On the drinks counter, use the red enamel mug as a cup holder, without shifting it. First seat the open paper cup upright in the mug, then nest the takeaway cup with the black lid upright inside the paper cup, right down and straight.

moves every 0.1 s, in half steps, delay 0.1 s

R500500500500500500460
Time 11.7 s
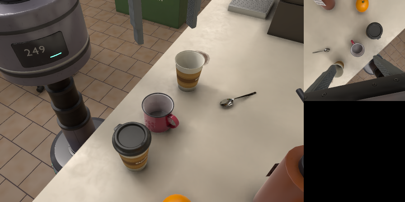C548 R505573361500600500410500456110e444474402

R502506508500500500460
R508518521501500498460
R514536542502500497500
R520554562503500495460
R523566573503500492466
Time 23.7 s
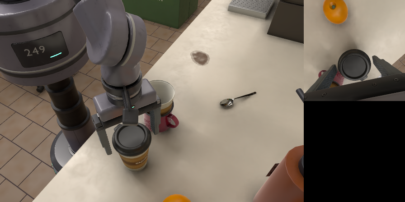C548 R485622327500600500410500456105e447501374

hold
R500500500500500500496
hold
R500500500500500500496
hold
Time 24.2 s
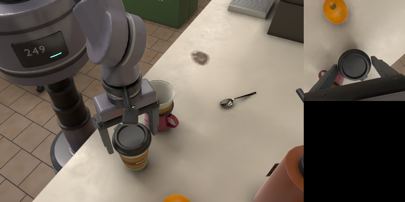C548 R485622327500600500410500456094e447501374

R500500500500500500496
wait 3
R500488500
R500474500
R499454502
R500434500
R502416501
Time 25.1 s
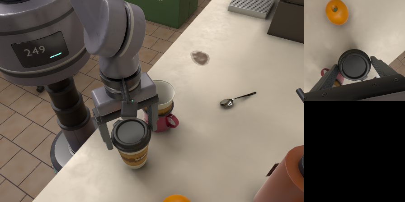C548 R485616327500600499410500456094e445497375

R502406504
R508404514
R513408529
R525422551
R534442571
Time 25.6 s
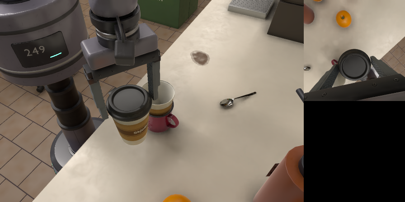C548 R486591331501600499410500456094e441483384

R542466583
R544486589
R540500584
R534508571
R524514548503500499500
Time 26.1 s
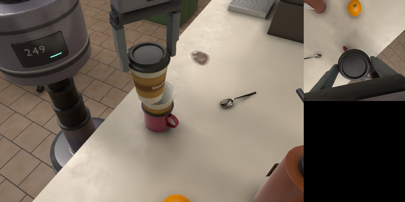C548 R497582352500600499410499456094e443476397

R514518527
R505512510
hold
hold
R500500500
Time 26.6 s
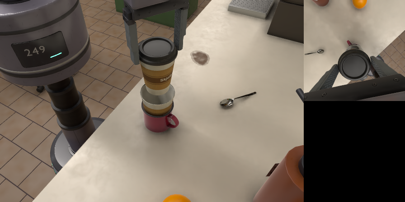C548 R500585359500600500410500456094e445476399

R500504500
R500514500
R500530500
R500550500
R500566500
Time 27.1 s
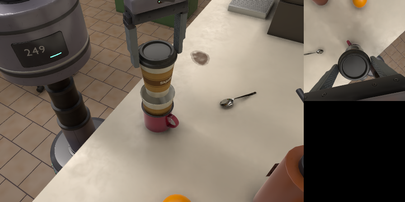C548 R500589360500600500410500456094e446477399

R500572500
R500570500
R500560500
R500546500
R500530500
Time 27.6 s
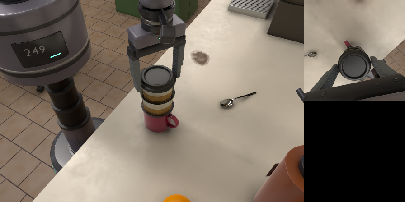C548 R500607360500600500410500456094e452486394

R500520500
R500516500
R500514500
R500510500
hold
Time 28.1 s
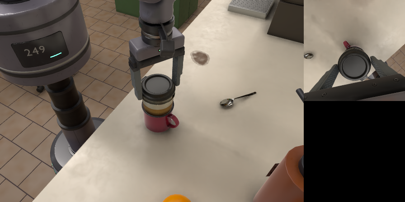C548 R500614359500600500410500456094e454489393

hold
hold
R500500500
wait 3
R500500500500500500516
hold
hold
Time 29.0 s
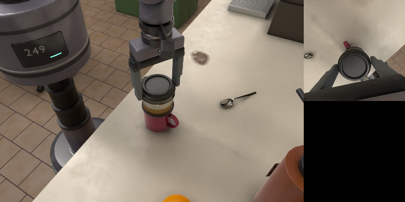C548 R500614360500600500410500456094e455489392

hold
hold
hold
R500496500
R500486500
R499472502
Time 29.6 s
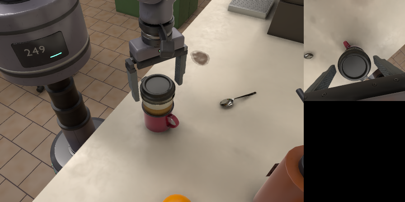C548 R500613360500600500410500456110e454489393

R500450500
R500438500
R500438500
R500446500
R501462498
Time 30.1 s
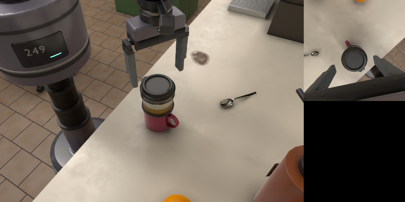C548 R500600360500600500410500456110e450482396

R500478500
hold
R500498500
hold
hold
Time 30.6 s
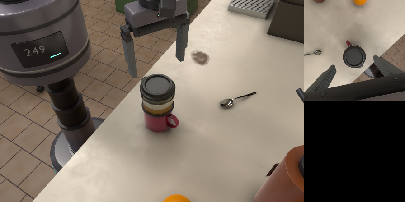C548 R500594360500600500410500456110e448479397

hold
hold
hold
hold
hold
